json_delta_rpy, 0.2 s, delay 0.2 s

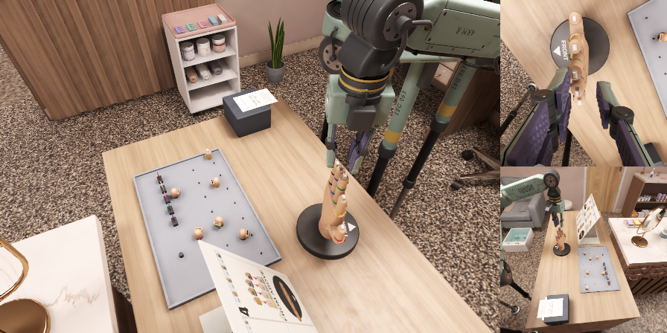R 504 321 251, 0 0 -100, 84 -54 0, 25. Base. Camera 815 594 658, -30 -61 -74, -88 47 -3

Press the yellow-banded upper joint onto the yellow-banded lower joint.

{"arm": {"position": {"x": 15.7, "y": -40.7, "z": -19.5}, "rotation": {"roll": 0.0, "pitch": -0.1, "yaw": 4.5}}}
